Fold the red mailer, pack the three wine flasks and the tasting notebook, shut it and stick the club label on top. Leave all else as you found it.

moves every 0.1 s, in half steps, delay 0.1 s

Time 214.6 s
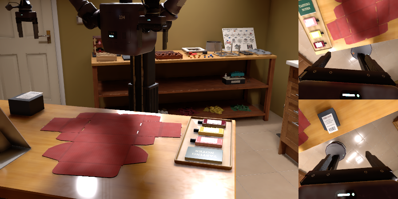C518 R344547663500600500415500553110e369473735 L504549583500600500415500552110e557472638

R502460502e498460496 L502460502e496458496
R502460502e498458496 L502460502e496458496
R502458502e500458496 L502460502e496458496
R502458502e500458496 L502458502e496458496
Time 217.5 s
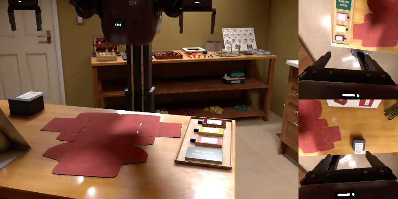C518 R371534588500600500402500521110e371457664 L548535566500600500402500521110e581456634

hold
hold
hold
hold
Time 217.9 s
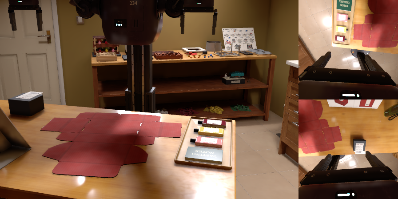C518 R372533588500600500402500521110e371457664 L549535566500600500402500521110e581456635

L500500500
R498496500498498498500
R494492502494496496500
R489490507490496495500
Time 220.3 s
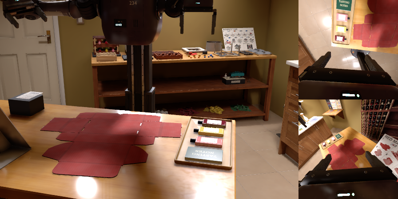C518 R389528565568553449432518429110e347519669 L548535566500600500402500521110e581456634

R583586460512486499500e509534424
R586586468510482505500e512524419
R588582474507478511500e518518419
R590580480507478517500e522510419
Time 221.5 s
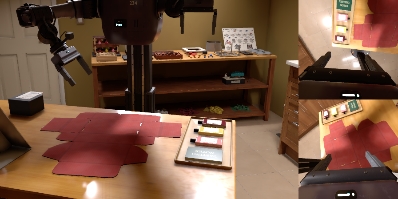C518 R436582553552585492467512406110e363519623 L548535566500600500402500521110e581456635

R502546504498484528500e531470456
R494538504498484528500e533474460
R488530501496486526500e530474468
R484526501496488524500e528474474
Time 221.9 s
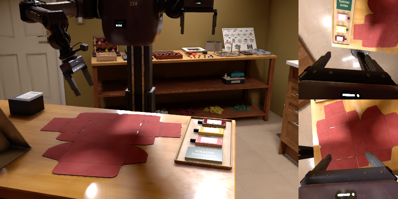C518 R435591553534594496478504403110e370512616 L549535566500600500402500521110e581455635

R482522501499490520500e524478476
R482516499499492518500e523484480
R484510497497492516500e519486483
R486508499497494512500e513490489
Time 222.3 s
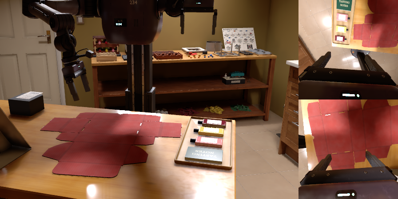C518 R432596552521598496484500401110e374508612 L549536566500600500402500521110e581456635

R490504501500496506500e509492493
R496502504500498504500
hold
hold
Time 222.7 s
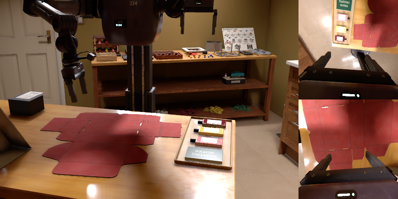C518 R431596552517599496486498401110e375507611 L549535566500600500402500521110e581456635

hold
hold
R498498504
R498498506
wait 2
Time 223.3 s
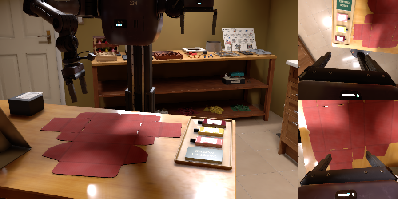C518 R431596552517599496486498401110e375507611 L549535566500600500402500521110e581456635

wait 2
L502500502500500502500
L506504502500500504500
L508508501498498506500
L512512501497498508500
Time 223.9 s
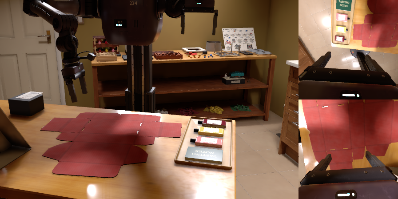C518 R430596552517599496486498401110e375507611 L550536565497600500402497521110e583458636

L514516501497498508500
L516520499497498510500e530530496
L514526499499498514500e536540494
L512534501499500516500e536546496
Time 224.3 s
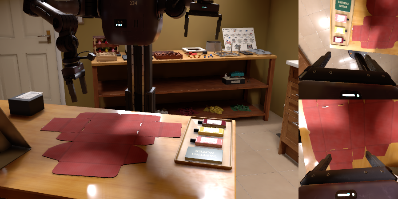C518 R431596552517598496486498401110e375507611 L553540565490600498402491520110e590465636

L510540501497500516500e536552496
L504546502497502516500e536560494
L494552504499504518500e535566488
L484558503501504518500e535574484
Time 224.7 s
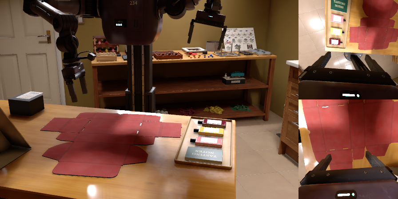C518 R431596552517599496486498401110e375507611 L555550564477597497405478521110e599479637

L474564502501508520500e530580478
L462568503501510520500e524586474
L447570506501512520500e518592469
L433572509501514520500e510592465
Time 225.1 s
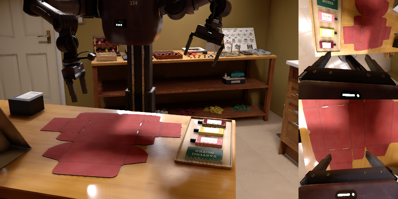C518 R431596552517599496486498401110e375507611 L548565564462592500411463526110e605497632

L417572510501516518500e501598452
L403568513503518516500e490602443
L390564519503520514500e478596434
L382560524501526512500e468582434
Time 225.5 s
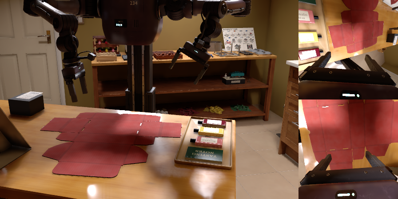C518 R431596552517599496486498401110e375507611 L529582566450586508421451537110e603517621

L376550530499530510500e457570425
L375542538497532508500e447562422
L379538544494536504500e439552422
R498498504 L386534548492538499500e429538419
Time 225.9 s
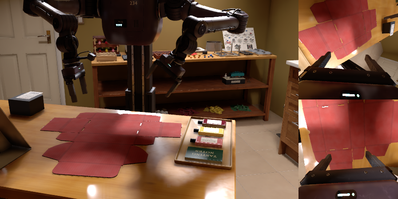C518 R431596552517599496486498401110e375507611 L501593572447583520436446554110e592531604

L398530553488540497500e425524423
L410530556486540495500e421512426
L424530553485540491500e417502430
L436528550483540489500e414494436
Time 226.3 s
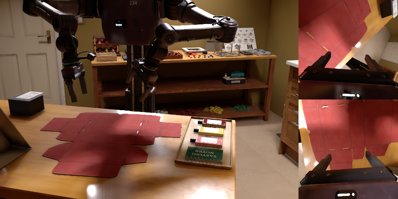C518 R430596552517599496486498401110e375507611 L477601584460587527457456579110e575534588

L451528545481540489500e416486444
L465528538479538489500e419478452
L478526531477534486500e423470459
L489526521477532486500e426464465
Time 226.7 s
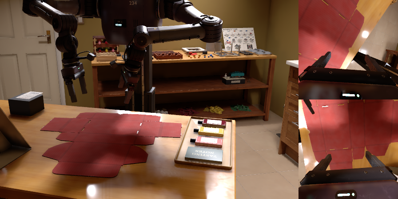C518 R430596552517599496486498401110e375507611 L469607592474594523477470593110e557529577

L497524514477532486500e432468473
L504522506479528487500e435472482
L506520500481524487500e443468484
L508516495481522489500e449468488
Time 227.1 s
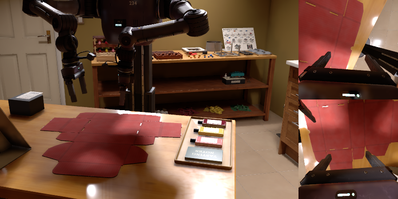C518 R430596552517598496486498401110e375507611 L469613594489599511496488599110e543522572

L511512493483520489500e454476493
L509510493485516491500e462480495
L508508495488512493500e470484498
L508504495492508495500e482486499
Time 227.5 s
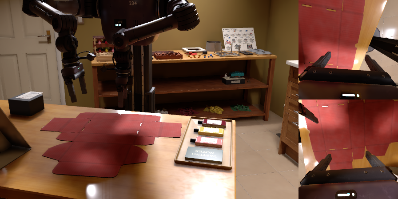C518 R430596552517598496486498401110e375507611 L470616592498600500510500599110e535517571

L506502496494506498500
hold
hold
hold
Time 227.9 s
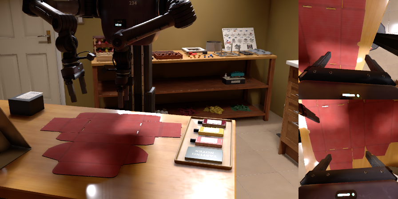C518 R430596552517598496486498401110e375507611 L471616591499600496514504599110e534516570

hold
L502498504
L504498504
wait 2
R504506500500500500490
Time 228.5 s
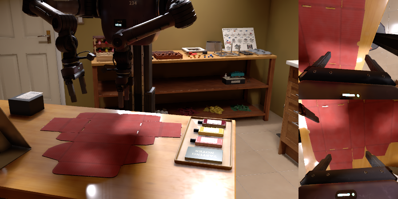C518 R430596552517598496486498401110e375507611 L471616591499600497514504599110e534516570

R518540495
R533578488 L500502502
R541596483 L502522500
R543598483 L502544500
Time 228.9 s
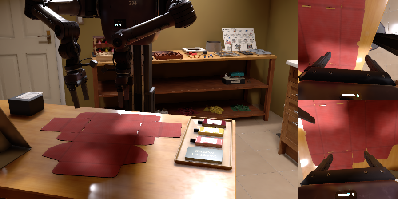C518 R435608550517598496486499401100e382515606 L471617591499600496514504599110e534517571

R541596485 L502552502
R537590487 L502550502500500498500
R524566494 L500542502
R508540501e524520494 L500532502
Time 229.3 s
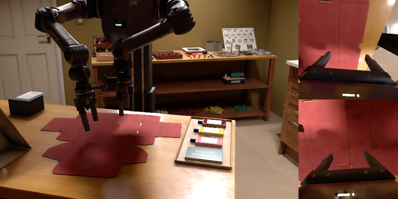C518 R443629546517599497486499401100e393527602 L471628591500600497514503599110e531524571

R500528502 L500524500
R500528502 L500518500e494506502
R500530504 L499510492
L497506484
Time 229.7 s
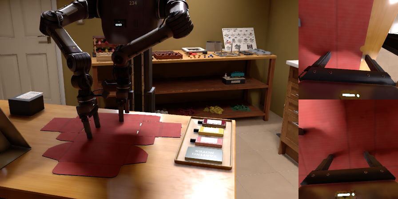C518 R444632546517598497486500401100e395527601 L471633591500600497514503599110e531526572

L498504478
L498504476498498500500
hold
hold
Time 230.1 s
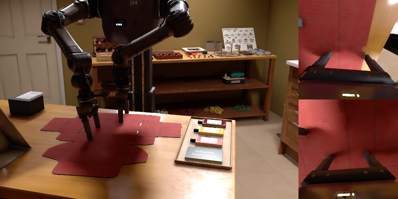C518 R444632546517599497486500401100e396527601 L471633588500600497514503599110e531525572

hold
L501498490
L501490490
L499480488
L499472484
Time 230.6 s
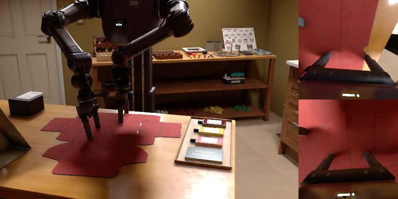C518 R444632546517599497486500401100e396527601 L471631588500600498514502599110e531524571

L497464480494500502500
L496456474492500501500
L494450466492498501500
L493448459492498501500e506460496
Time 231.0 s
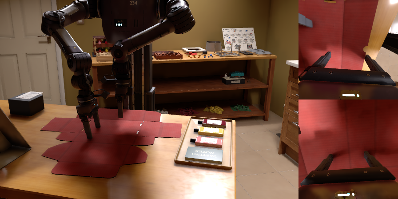C518 R444632546517599497486500401100e396527601 L470623583500600494513506599110e533519571

L495452460490500501500
L493458453490500501500
L492468443494500502500
L491480433496500502500
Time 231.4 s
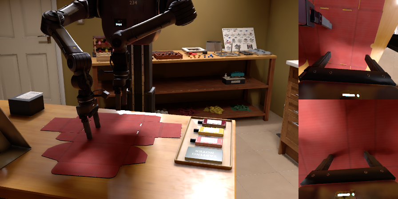C518 R444632546517599497486500401100e395527601 L469613573499599487513513598110e534512570

L491498429
L491514427
L490532435502500498500e476514500
L492544445504500498500e474520500
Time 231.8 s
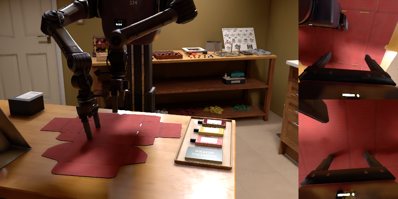C518 R444632546517599497486500401100e395527601 L467615559498599487513513598110e532513570

Re502516504 L495540462506500500500e480520499
L498530476504500500500
hold
L502500504
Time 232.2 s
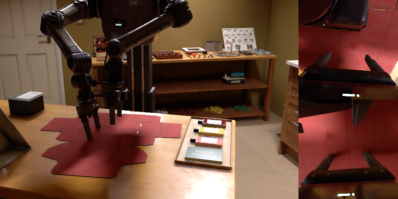C518 R444632546517599497486500401100e395527601 L466623552499600491513509599110e529517571

L503472516496500502500
L506454534494500502460
L508450557494500500460
L513454571498500500460
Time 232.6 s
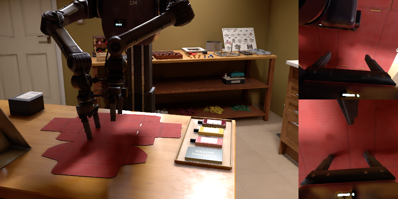C518 R444632546517599497486500401100e395527601 L467616558498599487513513598110e533512570

Re502516502 L522462586508500499500e522480502
L538472595516500497500e530486502
R491526507 L568482597510500499460e552492506
R481522509 L596492591496500500460
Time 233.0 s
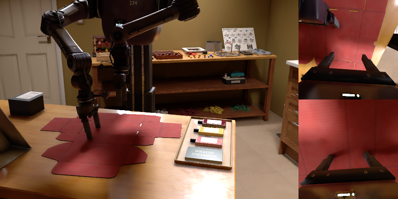C518 R444632546517598497486500401100e395527601 L473608577499600493513507599074e542509571

R471522510 L604506585482500501460
R461522509 L597522577472500504460
R461522511 L579550550468500504460
R467524510 L557574514470500504460
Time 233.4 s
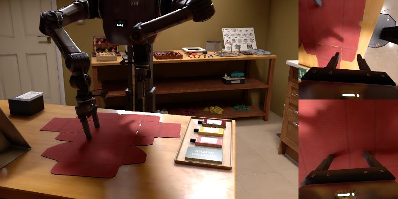C518 R441632546518598497486500401100e392527602 L498614595496596474512527596034e552514573

R483524507 L533584480474500504466e552568526
R494524504 L521578461478500502500e568558533
R496522504 L514548469486500499500e547532521
Le517510509
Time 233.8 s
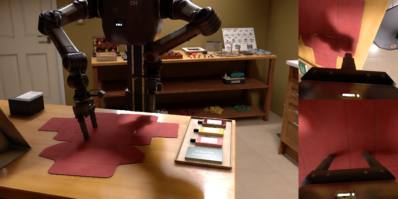C518 R440632546518598497486500401100e392527602 L504629590495591459512542590000e562526578

R494522506
L494498498
hold
hold
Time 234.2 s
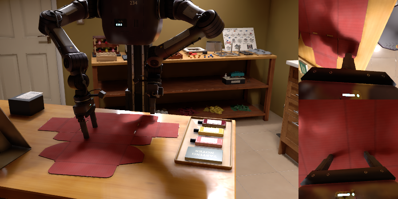C518 R440632546517598497486500401100e392527602 L504629590495591458512542590000e563526578

hold
hold
L496500500
hold
L496500500
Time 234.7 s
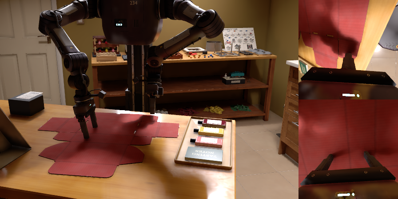C518 R440632546517598497486500401100e393527602 L504629589495591458512542590000e563527578

hold
L498500500
hold
R496524504 L490494501508500501540
R496526504 L478480506522502498540
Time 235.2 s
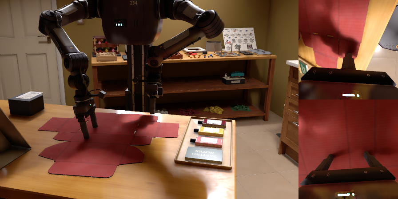C518 R440632546517598497486500401100e393527602 L503629590495592461512540591000e563526578

R496528504 L455480507528502494540
L428494503526500494540
L408504500524500496540
L402506499524500498540e413508482
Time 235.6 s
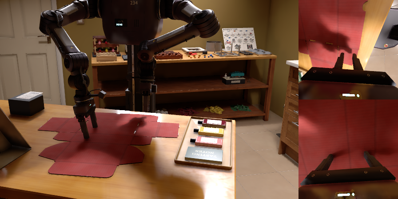C518 R440632546517599497486500401100e393527602 L491626591497597478514522596041e551528574

L404508501522500498540
L406508502522500498540
L428512501518500497533
L468522498
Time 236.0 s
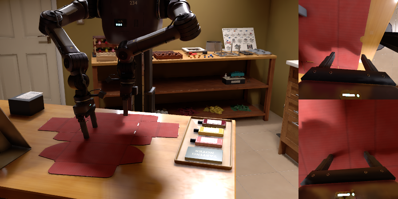C518 R440632546517598497486500401100e393527602 L471628591499600495514505599098e533530573

L494526498
L502524498
L501514492
L499506486
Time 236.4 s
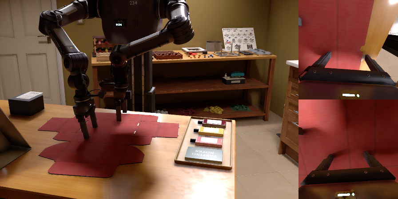C518 R440632546517598497486500401100e393527602 L469633590500600497514503599110e532533573

L497502480
L498502478
L497502482
hold
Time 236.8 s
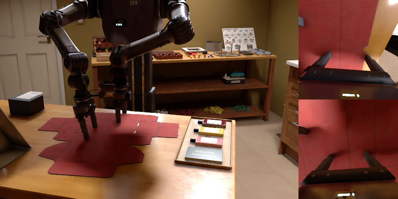C518 R440632546517598497486500401100e393527602 L468633588500600498514502599110e533533573

hold
R496528506 L499502488
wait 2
L497498488
L495492488
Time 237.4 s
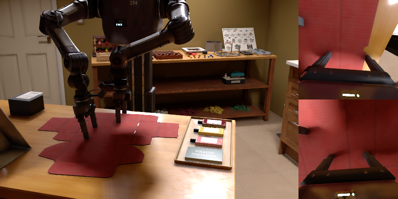C518 R440632546517598497485500401100e393527602 L468633588500600498514502599110e532533573

L493482485
L493474481
L494464476494498502500
L492456471492498501500
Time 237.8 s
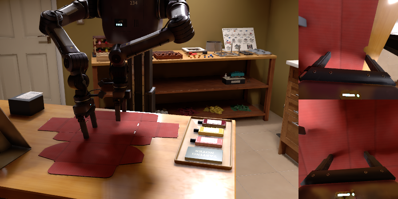C518 R440632546517598497485500401100e393527602 L468628587501600497515502599110e533530573

L490450465490498503500e503464492
L489448455488498503500e499448490
L488452445486498503500e493440491
L486460435486498503500e500452494
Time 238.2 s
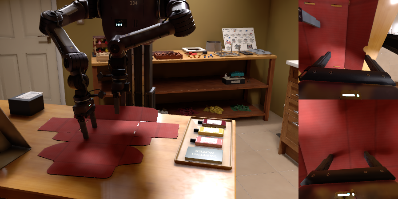C518 R440632546517598497485500401100e393527602 L467617580500600493515507599110e532520571

L485472427488498503500e500472498
L487482425490498503500
L489498425
L489512425
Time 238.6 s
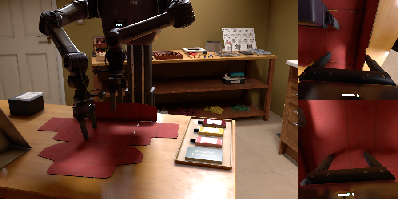C518 R440632546517598497485500401100e393527602 L465613567498599488514512598110e533516570

L491532431500500500500
L492544441504500498500
L495544460504500498500
L496534476
